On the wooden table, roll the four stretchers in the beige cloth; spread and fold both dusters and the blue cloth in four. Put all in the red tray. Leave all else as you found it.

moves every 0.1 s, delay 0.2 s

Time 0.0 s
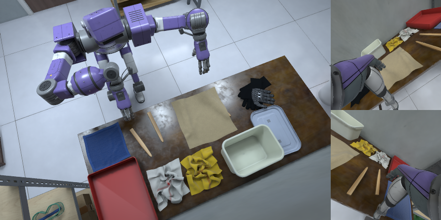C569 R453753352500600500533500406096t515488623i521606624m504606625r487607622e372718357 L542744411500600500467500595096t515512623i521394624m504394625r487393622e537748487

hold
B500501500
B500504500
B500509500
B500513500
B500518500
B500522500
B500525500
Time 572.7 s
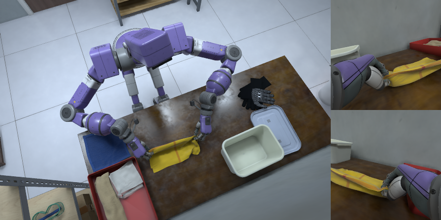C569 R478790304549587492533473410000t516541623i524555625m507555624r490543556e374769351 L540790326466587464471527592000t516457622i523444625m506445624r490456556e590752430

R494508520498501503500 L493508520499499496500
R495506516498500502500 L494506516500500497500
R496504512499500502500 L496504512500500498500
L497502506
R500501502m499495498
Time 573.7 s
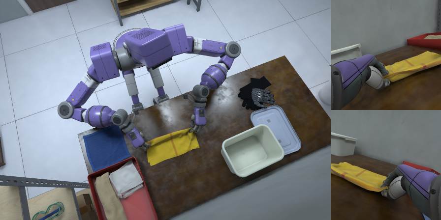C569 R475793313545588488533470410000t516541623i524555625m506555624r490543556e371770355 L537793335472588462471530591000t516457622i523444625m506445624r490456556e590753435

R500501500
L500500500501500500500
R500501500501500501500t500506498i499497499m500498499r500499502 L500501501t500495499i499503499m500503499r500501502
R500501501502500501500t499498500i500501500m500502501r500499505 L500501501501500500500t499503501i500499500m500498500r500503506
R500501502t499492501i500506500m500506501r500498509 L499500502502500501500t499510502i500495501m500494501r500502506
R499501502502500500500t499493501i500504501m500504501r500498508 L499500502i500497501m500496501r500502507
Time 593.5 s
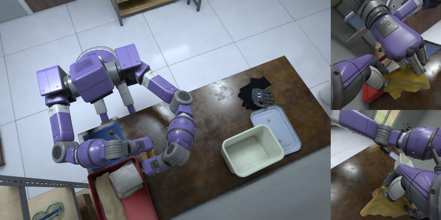C569 R476749302503600501594497533001t515541622i523557624m506557623r490543556e390739293 L484749279498600499594502534001t516459623i524443625m506442625r490457556e518733350

hold
hold
hold
hold
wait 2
R501502496 L502502496
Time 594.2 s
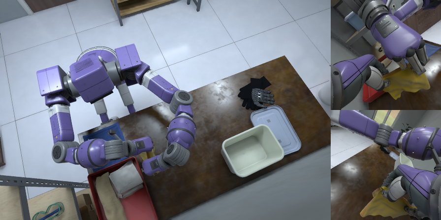C569 R476749302503600501594497533001t515541622i523557624m506557623r490543556e390739293 L484749279498600499594502534001t516459623i524443625m506442625r490457556e518733350

R503505491499499500500 L503505491499499500500
R504508487 L504508487
R505510485498498499500 L505510485498498499500
R504511485497498499500 L505511486498498499500
R502511487 L505512488497498499500
R501512491498498500500 L503513491
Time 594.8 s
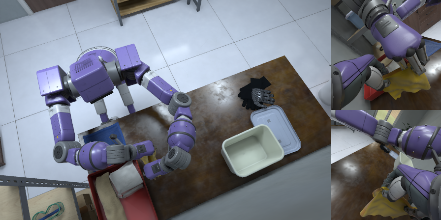C569 R478753296504600499594497535001t515541622i523557624m506557623r490543556e391740294 L486752274499600497593502535001t516459623i524443625m506442625r490457556e515734347

R500513494498498500500 L501512494498499500500
R497514496 L499514496
R495515497 L497515497499499500500
R493516497 L493516497
R492515497 L491515497
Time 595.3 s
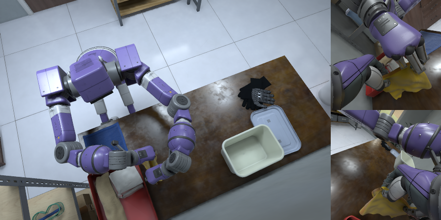C569 R477759292504600496593498538001t515541622i523557624m506557623r490543556e389744294 L487760270499600494593503537001t516459623i524443625m506442625r490457556e515738347

R490513497 L490514496
R488511496 L489511496
R487509495 L487509495
R485508494 L485507494
R484507494 L484507493e494499493
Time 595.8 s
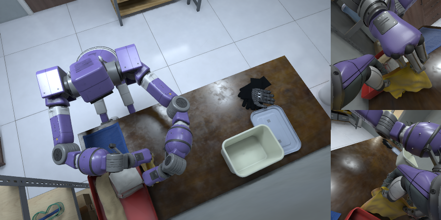C569 R472767290504600496593498537001t515541622i523557624m506557623r490543556e383750293 L481767268499600494593503538001t516459623i524443625m506442625r490457556e514742345

R484506493 L484506494500500499500
R485505494500500499500 L484505494
R484504494501500498500 L484504494500500499500
R483504493 L484504493500500499500
R484504493501500499500e483503499 L484504493501500498500
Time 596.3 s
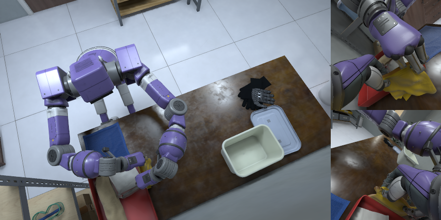C569 R464770286505600497593496537001t515541622i523557624m506557623r490543556e375753292 L473770264500600494593502538001t516459623i524443625m506442625r490457556e510742342

R484504494500500499500 L484504493
R484504494500500498500 L484504494500500498500
R484504493 L484504494
R484505493501500499500 L484504494500500499500
R484505493 L484505493501500499500
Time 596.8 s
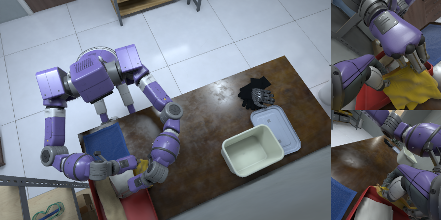C569 R456772283508600497593494537001t515541622i523557624m506557623r490543556e367756292 L465772261503600495593499538002t516459623i524443625m506442625r490457556e505742338

R484505494501500499500 L484505493
R484504494 L484505494500500499500
R485504494500500499500 L484504494500500499500
R488504495500499499500 L488503495500500499500
R491503496 L492502496500500499500
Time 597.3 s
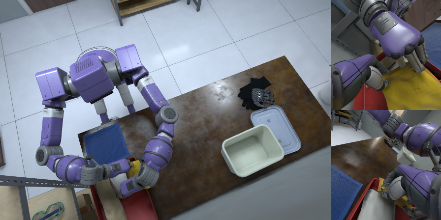C569 R447774280510600498592492537001t515541622i523557624m506557623r490543556e359758293 L456775258505600496593497538002t516459623i524443625m506442625r490457556e499742333

L496502498
hold
hold
R500500500
hold
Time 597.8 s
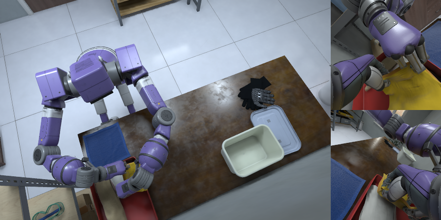C569 R445775279510599498592491538001t515541622i523557624m506557623r490543556e357759293 L454775257506600496593496538001t516459623i524443625m506442625r490457556e497742332

hold
hold
hold
hold
hold
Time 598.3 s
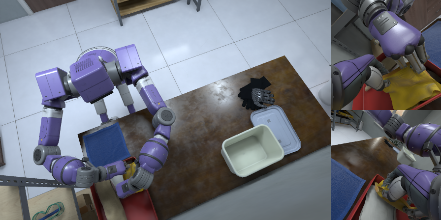C569 R445775279510599498592491538001t515541622i523557624m506557623r490543556e357759293 L454775257506600496593496538001t516459623i524443625m506442625r490457556e497742332

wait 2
R497501499500501499500 L498501499
R494502498 L495502498
R491504496501500499500 L491503497501500499500
R490505496501500499500 L490504496e491496495
R489506496501500498500 L489506495500500498500
R489506496 L489506495
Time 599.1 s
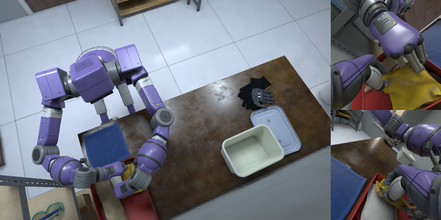C569 R441777277512599499592489537001t515541622i523557624m506557623r490543556e354760294 L450777255507600497593495538001t516459623i524443625m506442625r490457556e494742331

R489507496501500499500 L490507496501500499500
R490507496500500499500 L490507496501500499500
R490508496500500499500 L491508496
R491508496500500499500 L490508496500500499500
R491509496501500499500 L491509496500500499500
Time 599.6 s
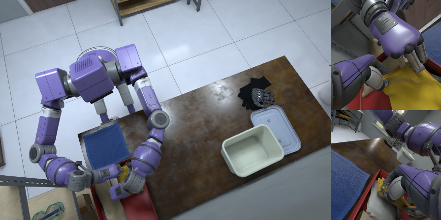C569 R436780275514599499592487537001t515541622i523557624m506557623r490543556e349763296 L446780253509600498592492537002t516459623i524443625m506442625r490457556e489742328

R492510497501500499500 L491510497500500499500
R493510497 L493510497
R494510498 L495510498
R496509498 L496509498
R498507499 L498507499
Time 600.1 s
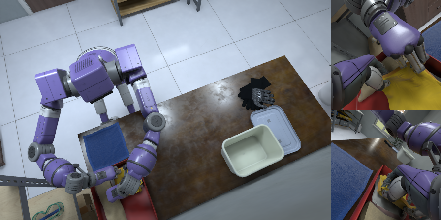C569 R432786274516599501592485537001t515541622i523557624m506557623r490543556e346765298 L441786252510599498592491537002t516459623i524443625m506442625r490457556e485744327

L499503499
L500501500
hold
hold
hold
Lm500506498
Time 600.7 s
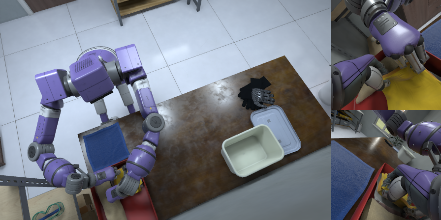C569 R432787273516599500592485537001t515541622i523557624m506557623r490543556e345766299 L441787251510599498592491537002t516459623i524443625m506442625r490457556e485745327

R499500500 Lt500493498i499504499m500505498
Li499503499
Rt501504499i500498500m500498500r500499502 L499500500t500497499i500502500m500503499r500501502
R499500499499500500500t501496501i500503500m500503501r500497506 Lt499503500i500499500m500499499r500502506
Rt500491502i500505501m501505501r500498506 L499500499t499509501i500496500m500495500r500503507
R498500499t500491502i500505501m501505501r500498507 L498500499t499507501i500497500m500497500r500502507
R498500500500500501500t500491502i500506501m500506501r500499505 L498500499t500509501i500494501m500494501r500500505
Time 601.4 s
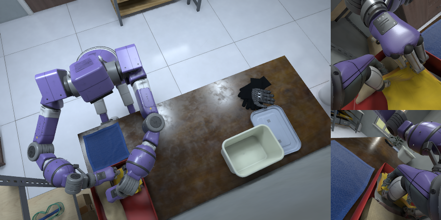C569 R432787273516599499592486537007t515537623i523559625m506559624r490541561e345766299 L441787251510599498592491537006t515463623i523441625m506441624r490459561e484745327

R498500500t500496500i500503500m500503500 L498500499t500504501i500497501m500497501
R499500499t500495500i500505500m500505500 L498500499t500506500i500494500m500494500
R498499498t500499500i500501500m500501500 L497499499500501501500t500502500i500498500m500498500
R495495498499500502500t500497500i500503500m500503500 L494496498499501503500t500504500i500496500m500497500
R492491497498500504500t500497500 L492491497499500504500t500502500i500498500
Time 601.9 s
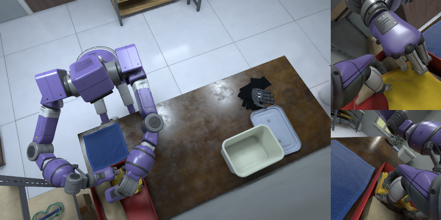C569 R431787273515599499592487537023t515528624i523566625m506566625r490540566e345766299 L440787251510600498593492537023t515472624i523434625m506434625r490459566e483745326

R493487497498500505500m500502500 L493487497499499504500t500502500m500498500
R495484498499500504500e500486494 L495485498499500504500
R497484499499500503500 L498485499499500503500t500501500
R498483499499500503500 L499483499499500503500
R500483500 L501482500499500502500e504489501
